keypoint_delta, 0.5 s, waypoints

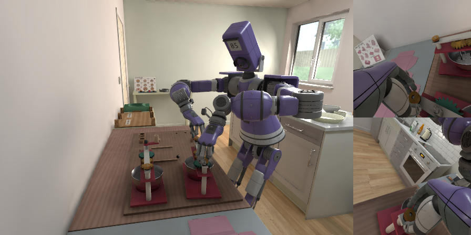R 101 361 905, 0 100 1, 67 1 -74, 29, tips 15 25 124, 24 69 125, 7 69 125, -10 40 65. L 111 361 676, 0 100 0, 58 0 82, 29, tips 15 -25 124, 23 -69 125, 7 -69 125, -10 -40 65. Base. Camera 542, 0 28 96, 100 0 0

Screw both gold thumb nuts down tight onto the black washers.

R501500500493501461507500537t500505500i500495500m500495500r500500500 L499500500461501498539501501t500495500i500504500m500505500r500500501 B500500500
